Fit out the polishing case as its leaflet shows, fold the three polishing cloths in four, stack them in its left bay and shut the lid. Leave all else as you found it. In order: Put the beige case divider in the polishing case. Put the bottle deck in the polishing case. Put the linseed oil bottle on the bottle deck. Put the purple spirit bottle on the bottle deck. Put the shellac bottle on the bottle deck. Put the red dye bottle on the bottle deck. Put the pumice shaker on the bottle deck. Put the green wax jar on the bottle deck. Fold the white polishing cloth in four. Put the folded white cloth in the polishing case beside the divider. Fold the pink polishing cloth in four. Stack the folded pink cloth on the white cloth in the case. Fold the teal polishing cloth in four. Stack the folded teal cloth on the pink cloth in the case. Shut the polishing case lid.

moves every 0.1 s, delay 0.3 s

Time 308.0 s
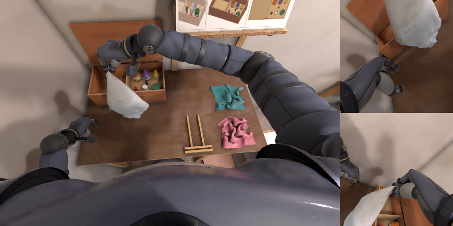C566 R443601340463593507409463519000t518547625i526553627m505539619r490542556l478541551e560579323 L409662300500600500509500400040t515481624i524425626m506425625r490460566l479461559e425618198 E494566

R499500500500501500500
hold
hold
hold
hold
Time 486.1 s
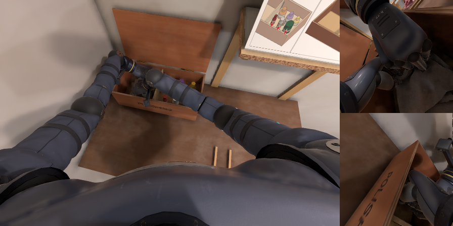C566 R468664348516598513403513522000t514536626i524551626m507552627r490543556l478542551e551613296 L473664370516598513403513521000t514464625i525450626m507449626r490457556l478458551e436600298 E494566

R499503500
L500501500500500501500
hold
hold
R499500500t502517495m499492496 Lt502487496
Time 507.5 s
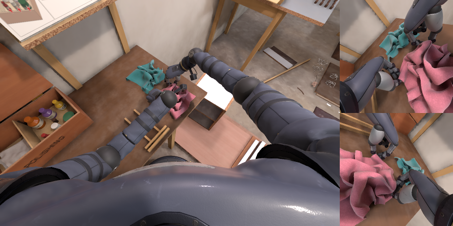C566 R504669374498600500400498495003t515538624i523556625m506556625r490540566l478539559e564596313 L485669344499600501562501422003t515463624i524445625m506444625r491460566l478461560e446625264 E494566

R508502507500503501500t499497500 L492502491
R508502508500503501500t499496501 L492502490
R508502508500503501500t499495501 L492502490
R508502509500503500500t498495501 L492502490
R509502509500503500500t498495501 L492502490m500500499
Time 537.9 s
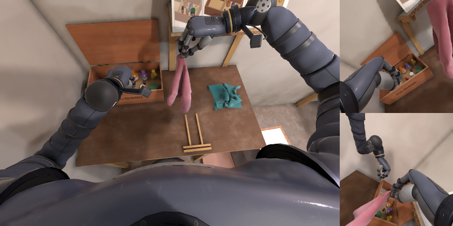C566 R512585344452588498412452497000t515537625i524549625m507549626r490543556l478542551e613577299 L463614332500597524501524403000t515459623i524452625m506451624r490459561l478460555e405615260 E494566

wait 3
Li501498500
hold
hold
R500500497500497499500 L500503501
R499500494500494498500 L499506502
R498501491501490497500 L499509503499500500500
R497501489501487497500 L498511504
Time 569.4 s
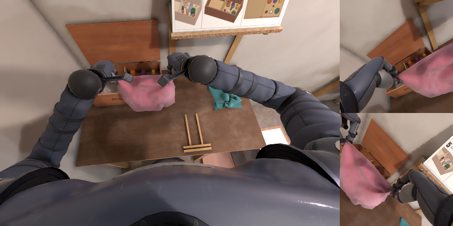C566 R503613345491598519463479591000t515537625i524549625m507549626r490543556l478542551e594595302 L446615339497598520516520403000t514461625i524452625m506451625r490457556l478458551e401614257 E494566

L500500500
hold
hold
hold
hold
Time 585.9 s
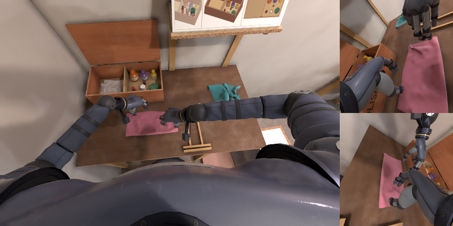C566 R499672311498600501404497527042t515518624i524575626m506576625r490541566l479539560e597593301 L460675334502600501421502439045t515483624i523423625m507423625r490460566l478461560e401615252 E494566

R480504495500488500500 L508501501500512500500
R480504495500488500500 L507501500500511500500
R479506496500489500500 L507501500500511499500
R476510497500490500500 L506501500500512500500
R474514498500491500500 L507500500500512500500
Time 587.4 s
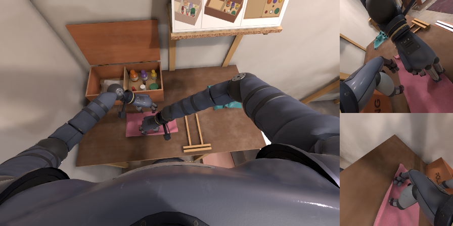C566 R473691309498600500401498490043t515518624i524576626m506576625r490541566l479539560e559593315 L469677334502600500401502489045t515483624i523423625m507423625r490460566l478461560e406613267 E494566

hold
Rt500501500
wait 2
R502501500t500505500i500496501m500495500
R503501500
R503501501t500505500i500496500m500495500
R503501501t500505500i500494500m500495500e504503498
Ri500494500m500495500
Rt500504500i500495500m500495500
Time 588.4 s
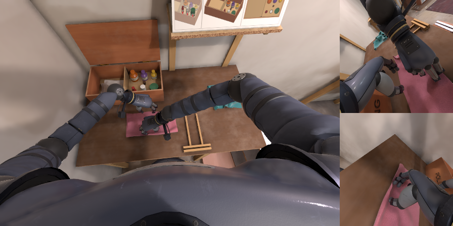C566 R473691309498600500401498490036t515521624i524572626m506571625r490541566l479539560e560593315 L469677334502600500401502489045t515483624i523423625m507423625r490460566l478461560e406613267 E494566

Rt500505500i500494500m500495500
Ri500494500m500495500
Rt500505500i500494500m500495500
Rt500506500i500494500m500495500
Rt500506500i500493500m500495500
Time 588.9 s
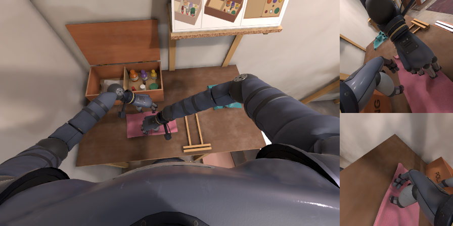C566 R474691309498600500401498490023t515526625i524564626m506563625r490541566l479539560e560594315 L469677334502600500401502489045t515483624i523423625m507423625r490460566l478461560e406613267 E494566

Rt500507500i500493500m500495500
Rt500507499i499493499m500495500
Rt500508499i499492499m500495500
Rt500507500i500493499m500495500
Rt500507500m500494500
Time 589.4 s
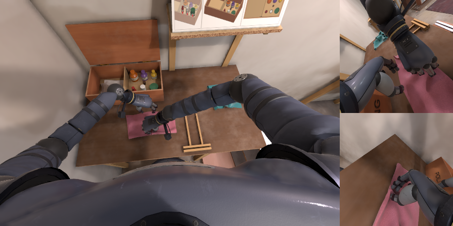C566 R474691309498600500401498490009t515532625i524555626m506556625r490541566l479539560e560594315 L469677334502600500401502489045t515483624i523423625m507423625r490460566l478461560e406613267 E494566

Rt500502499i499495498m500494499
Rt501510497i498496498l500500499
Rt502515496i498495498m499494497r500500497l500500497
Rt502518495i498495498m499494496
Rr500500497l501500497
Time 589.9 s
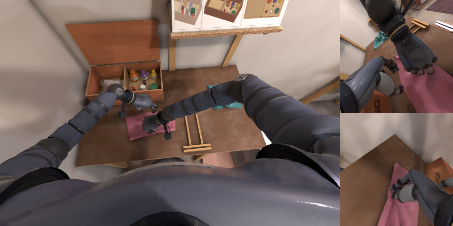C566 R474691309498600500401498490000t514534626i524547625m507550626r490541566l479539560e560594315 L469677334502600500401502489045t515483624i523423625m507423625r490460566l478461560e406613267 E494566

Rr500500497l501501498
Rm499494497r500500497l501500498
Rr500500497l500500498
Rr500500497l500500498
Rl500500498
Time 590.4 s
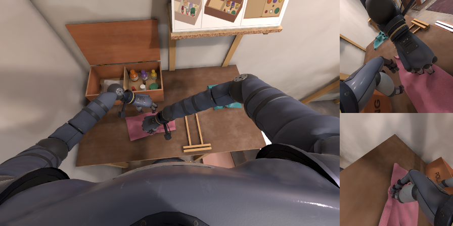C566 R474691309498600500401498490000t514536626i523547625m506549625r490540562l479540556e560594315 L469677334502600500401502489045t515483624i523423625m507423625r490460566l478461560e406613267 E494566

Rr500501497l500501498
hold
Rl500501499
Rr499501499l500501499
hold
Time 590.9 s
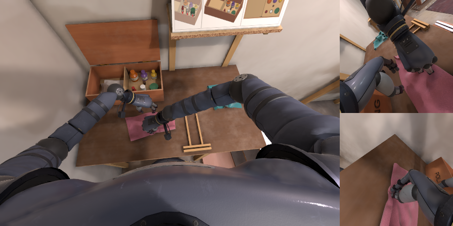C566 R474691309498600500401498490000t513536625i523547625m506549626r490541557l479541552e561594315 L469677334502600500401502489045t515483624i523423625m507423625r490460566l478461560e406613267 E494566

R501500499r499501499
R501499498r500502499
R501497496
R501495494
R501495492
R501495492
R501496493
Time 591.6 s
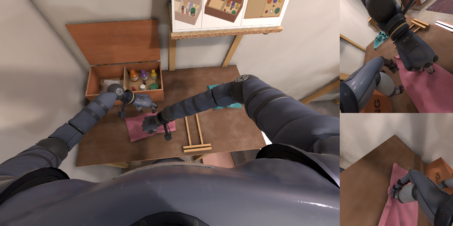C566 R474690308498600500401498490000t513536625i523547624m506549626r490543556l478542551e563595313 L469677334502600500401502489045t515483624i523423625m507423625r490460566l478461560e406613267 E494566

R501498494
R500499495
R500499497
hold
hold
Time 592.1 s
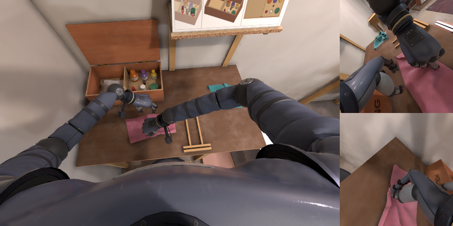C566 R475688304498600500401498490000t513536625i523547624m506549626r490543556l478542551e566597312 L469677334502600500401502489045t515483624i523423625m507423625r490460566l478461560e406613267 E494566

hold
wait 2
R500495499
R500491498
R500490499
R501491499
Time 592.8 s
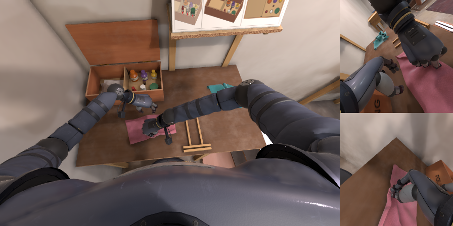C566 R475687303498600500401498490000t513536625i523547624m506549626r490543556l478542551e566597312 L469677334502600500401502489045t515483624i523423625m507423625r490460566l478461560e406613267 E494566

R500490499
R500491499
R500494499
hold
hold
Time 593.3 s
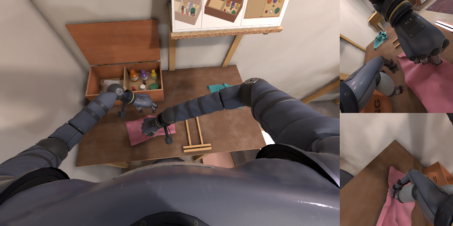C566 R475682303498600500401498490000t513536625i523547624m506549626r490543556l478542551e569596312 L469677334502600500401502489045t515483624i523423625m507423625r490460566l478461560e406613267 E494566

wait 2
L501502496t500503500i500498500m500498500
L502503491
L503505486
L504507484
L503511485
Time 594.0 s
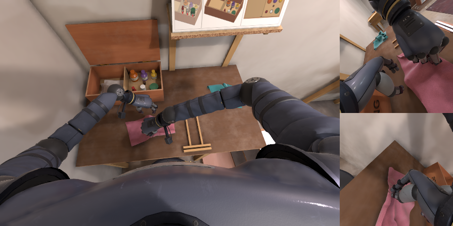C566 R475682303498600500401498490000t513536625i523547624m506549626r490543556l478542551e569595312 L470678332502600500401502489049t515485624i523421625m507421625r490460566l478461560e405613266 E494566

L502514489
L501518493
L501519497
L501518498
L501515499
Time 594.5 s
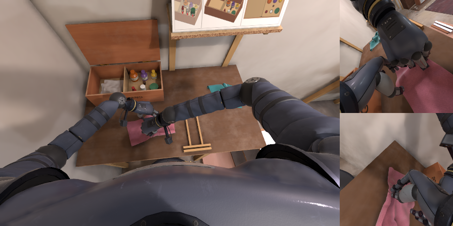C566 R475682303498600500401498490000t513536625i523547624m506549626r490543556l478542551e569595312 L471684325502600500401502489050t515486624i523421625m507421625r490460566l478461560e406615261 E494566

L501511499
L500507499
L500504499
hold
hold
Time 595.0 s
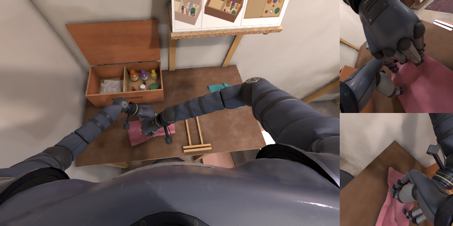C566 R475682303498600500401498490000t513536625i523547624m506549626r490543556l478542551e569595312 L471691325502600500401502489050t514486624i523421625m507421625r490460566l478461560e409617261 E494566

hold
L499502500t501500501m499499500
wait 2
Lt501500500
Lm501500500
Lt500496500i500504500m501504500
Lt500495500i500505500m500505500
Li500505500m500505500
Lt500495500i500505500m500505500
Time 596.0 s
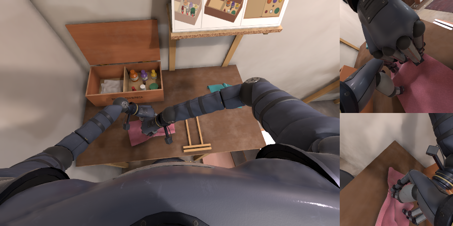C566 R475682303498600500401498490000t513536625i523547624m506549626r490543556l478542551e569595312 L471691325502600500401502489049t515485625i523422625m506421625r490460566l478461560e409617262 E494566

Lt500495500i500505500m500505500
Li500505500m500505500
Lt500494500i500505500m500505500
Li500505500m500505500
Lt500494500i500505500m500505500
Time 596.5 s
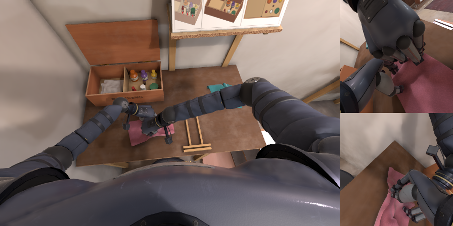C566 R475682303498600500401498490000t513536625i523547624m506549626r490543556l478542551e569595312 L471691325501600500401501489037t515482625i523430625m506430625r490460566l478461560e409617262 E494566

Lt501493500i500505500m500505500
Lt501493500i500505500m500505500
Lt501492499i500506500m500505500
Lt501492499i500506500m500505500
Lt500493500i500506500m500505500
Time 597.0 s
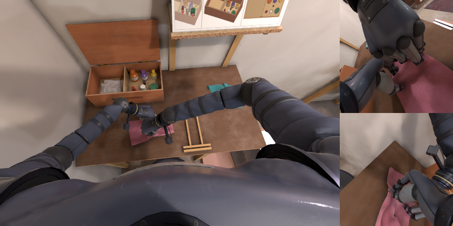C566 R475682303498600500401498490000t513536625i523547624m506549626r490543556l478542551e569595312 L471691325501600500401501489024t514477625i523437626m506437625r490460566l478461560e409617262 E494566

Lt500495500i500506500m500505500
Lt500495500i500506500m500505500
Lt500493500i500507500m500505500
Li500507499m500506500
Lt501492499i500506498m500506499
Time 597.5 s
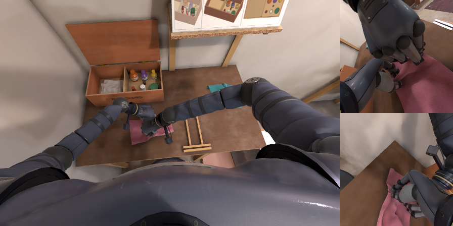C566 R475682303498600500401498490000t513536625i523547624m506549626r490543556l478542551e569595312 L471691325502600500401502489008t514469625i524446626m506445626r490460566l478461560e409617262 E494566

Lt501495499i499502499m500502499
Lt501489497i499504499m499503498r500500499l501500499
Lt501485496i498506498m499505497r500500497l501500497
Lt502485496m499506497
Lr500500497l501500497
Lt502485495r500500497l501500497
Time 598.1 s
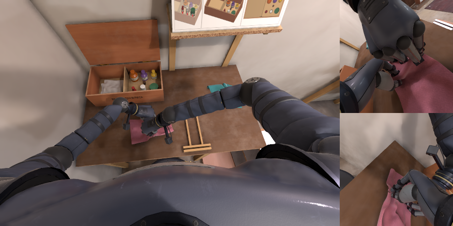C566 R475682303498600500401498490000t513536625i523547624m506549626r490543556l478542551e569595312 L471691325502600500401502489002t514466625i524451625m506448626r490460565l479461559e409617262 E494566

hold
Lm500506497r500500497l500500498
Li498506498l500500498
Lr500499497l500500498
Ll500499498
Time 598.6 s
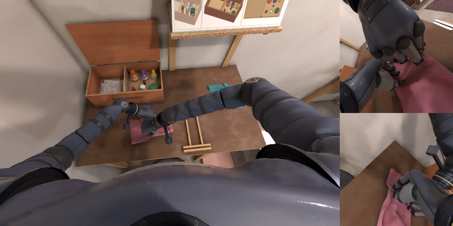C566 R475682303498600500401498490000t513536625i523547624m506549626r490543556l478542551e569595312 L471691325502600500401502489001t514466625i524452625m507449625r490460560l479461554e409617262 E494566

Lr500499498
Ll500499499
Lr500499499l500499499
L500502499
R500498500500499500500 L500498499r500499499l500499499
R500495500500498499500 L500494500r499499499
R500490500500498499500 L500487500500499501500r499499499
R500486500 L500482501500498501500
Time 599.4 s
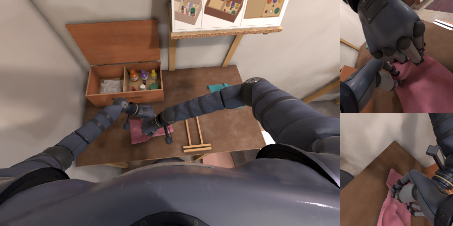C566 R475682303498600500401498489000t513536625i523547624m506549626r490543556l478542551e569595313 L471691325502600500401502489001t515466625i524452625m507449625r490458556l478459551e408617261 E494566

R500484500 L501480500r500499500
R500485500501499500500 L502480501500499500500
R501485501 L501480501
R501485501 L500480501500499501500
R500485501500501499500 L501480501
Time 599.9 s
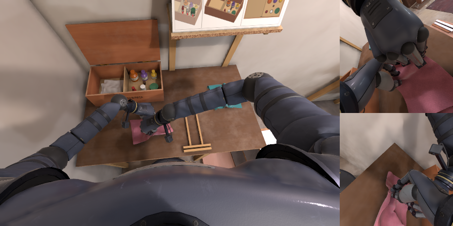C566 R475675303499600500401499487000t513536625i523547624m506549626r490543556l478542551e570591315 L472682325501600500401501487001t515466625i524452625m507449625r490457556l478458551e405615261 E494566

R500485501 L501480501500500500500
R501485501501501500500 L501480501500501500500
R501485501 L501480501
R501485501 L502480501501501500500
R501485502501500500500 L501481502
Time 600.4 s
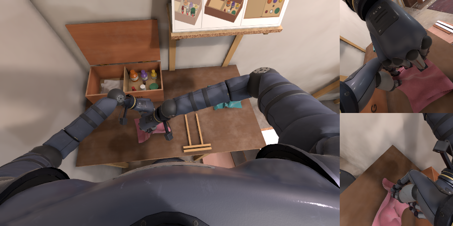C566 R475667303499600502401499488000t513536625i523547624m506549626r490543556l478542551e573588316 L472671326500600501401500486001t515466625i524452625m507449625r490457556l478458551e402613262 E494566

R501485502 L501481502
R501485503501501500500 L501480503501501500500
R501485503 L502480503
R501485503 L502481504
R501486503501500500500e503490504 L502481504501500500500
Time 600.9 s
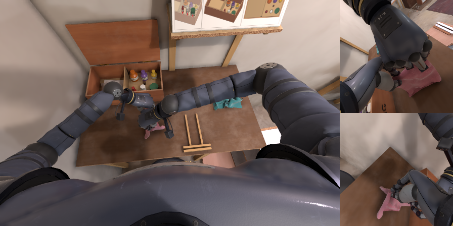C566 R476658304499600503401499489000t513536625i523547624m506549626r490543556l478542551e575585318 L473660327500600502401500488001t515466625i524452625m507449625r490457556l478458551e400610264 E494566

R502486503501501500500e503490504 L502481504
R501487502 L502483503501501500500
R501489502 L501485502
R501492501501500500500 L501489502
R501494501 L501492501
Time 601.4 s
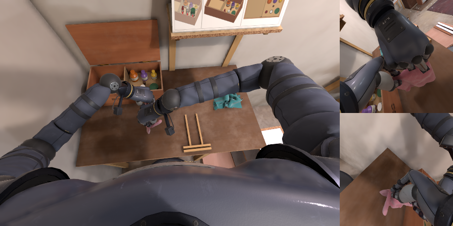C566 R476651306499600504401499490000t513536625i523547624m506549626r490543556l478542551e577580319 L474651329500600504401501489001t515466625i524452625m507449625r490457556l478458551e399608267 E494566

L501496500501500500500
hold
hold
hold
hold
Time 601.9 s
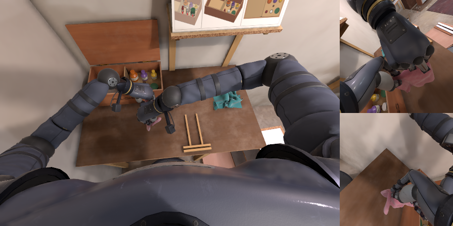C566 R477648306499600505401499490000t513536625i523547624m506549626r490543556l478542551e577579320 L474647329500600505401501489001t515466625i524452625m507449625r490457556l478458551e398608268 E494566

hold
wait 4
Le510509495
Le520518490
L501500500e525521488
Le527520489
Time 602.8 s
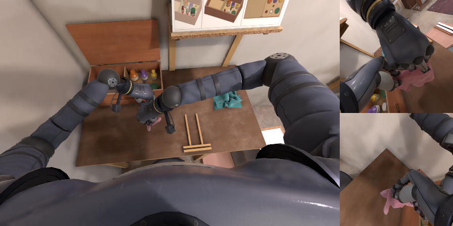C566 R477648306499600505401499490000t513536625i523547624m506549626r490543556l478542551e577579320 L474647329500600505401501489001t515466625i524452625m507449625r490457556l478458551e400609267 E494566

Le529519489
Le525515491
hold
hold
L499500500500500501500
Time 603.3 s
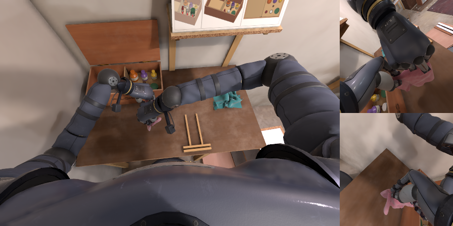C566 R477648306499600505401499490000t513536625i523547624m506549626r490543556l478542551e577579320 L474647329500600505401501489001t515466625i524452625m507449625r490457556l478458551e413619261 E494566

hold
hold
hold
hold
hold
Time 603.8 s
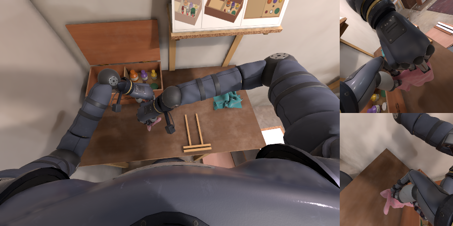C566 R477648306499600505401499490000t513536625i523547624m506549626r490543556l478542551e577579320 L474647329500600505401500489001t515466625i524452625m507449625r490457556l478458551e414620261 E494566

hold
hold
R498501497 L498501497
R496503493499500500500 L497503493499500500500
R494504489 L495505489
